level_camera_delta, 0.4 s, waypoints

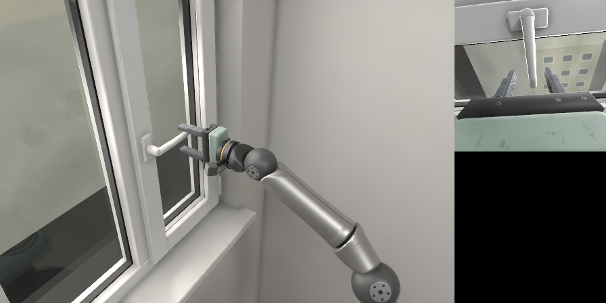R -113 465 805, -84 0 54, 0 -100 0, 55. Base. Camera 1829, 0 53 85, 100 0 0

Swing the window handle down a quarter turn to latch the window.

R478500514500500500500 B500500500
